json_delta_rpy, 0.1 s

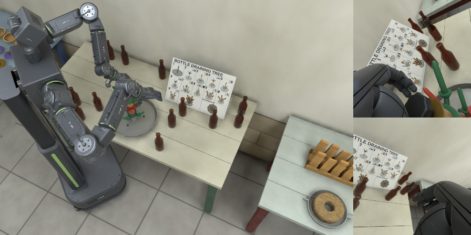R 440 -330 529, 0 0 -100, 100 0 0, 81, tips 13 -10 103, 18 89 104, 3 90 105, -11 90 102, -24 88 86. L 417 -35 310, -1 0 -100, -97 23 0, 48, tips 12 -9 105, 19 -70 106, 6 -69 105, -8 -34 55, -18 -33 50. Base. Camera 158 -1165 1727, 25 48 -84, 88 -47 -1

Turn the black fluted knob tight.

{"left": {"position": {"x": 0.2, "y": -0.8, "z": -0.3}, "rotation": {"roll": 0.2, "pitch": 0.5, "yaw": 10.9}, "grip": 0.60}}
